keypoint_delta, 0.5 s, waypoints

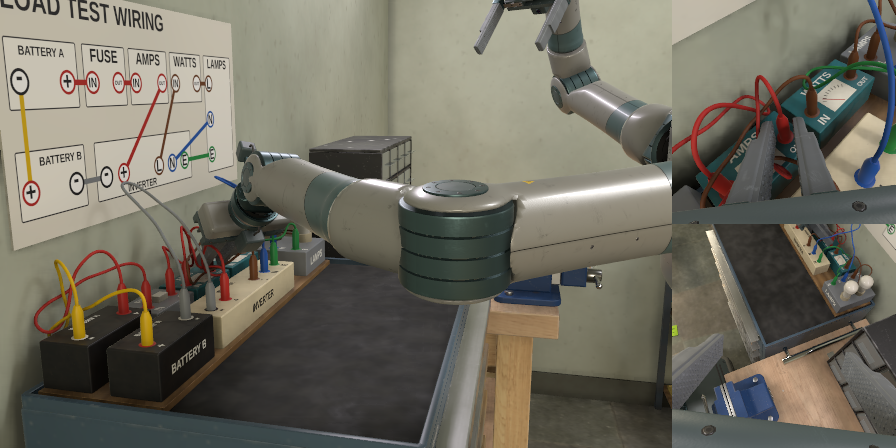R 347 -83 1368, -46 77 -45, -69 0 72, 128. L -204 267 1041, -47 59 66, 82 1 57, 20. Base. Camera 344, 0 20 98, 100 1 0

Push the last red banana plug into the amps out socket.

R500500500501500500501501501 L504494496504500503496500497 B500500500
